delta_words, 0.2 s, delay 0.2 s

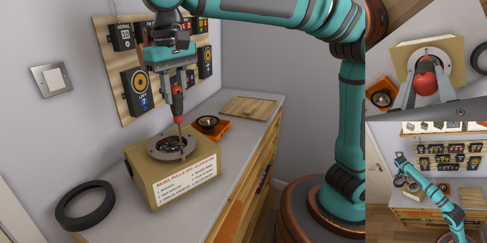R -34 163 449, 0 100 -1, -82 0 -57, 30. Camera 1301, -5 46 89, 99 10 0

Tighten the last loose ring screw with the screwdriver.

R left 2 down 4 near 1 cw 62 tipright 1 close 9
